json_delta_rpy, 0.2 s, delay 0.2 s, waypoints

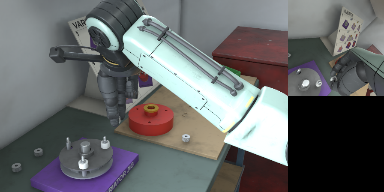R 597 -73 930, 0 0 -100, 47 -88 0, 9, tips 20 41 148, 31 68 150, 8 70 149, -13 51 67. Camera 238 451 1278, 44 -79 -43, -88 -48 0

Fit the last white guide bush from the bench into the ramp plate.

{"arm": {"position": {"x": 67.1, "y": 51.3, "z": -4.3}, "rotation": {"roll": 0.4, "pitch": 0.3, "yaw": -4.0}, "grip": 0.00, "thumb": {"thumb_x": 0.8, "thumb_y": 11.4, "thumb_z": -3.5}, "index": {"index_x": -1.3, "index_y": -6.3, "index_z": -2.1}, "middle": {"middle_x": 0.5, "middle_y": -5.2, "middle_z": -1.6}, "ring": {"ring_x": 0.0, "ring_y": 0.0, "ring_z": -0.1}}}
